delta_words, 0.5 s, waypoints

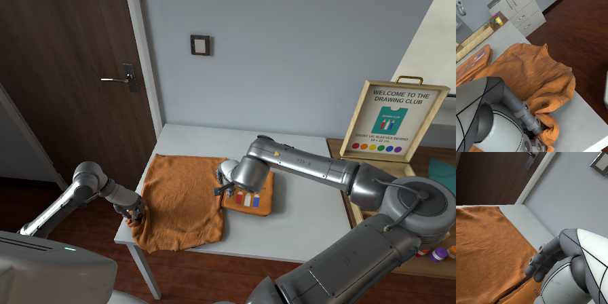R 17 671 524, -3 100 8, -33 -9 94, 41, tips 14 22 134, 25 79 136, 6 80 135, -11 80 131. L -326 845 508, -1 100 0, -100 -1 9, 3, tips 16 -38 135, 25 -56 136, 7 -58 135, -11 -60 131. Base. Camera 863, 3 70 72, 100 -4 0

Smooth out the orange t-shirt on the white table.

R right 0t500500500r500500500 L right 2 down 3 tipaway 0 close 3t502482495i499511496m500508498r500508500 B500500500
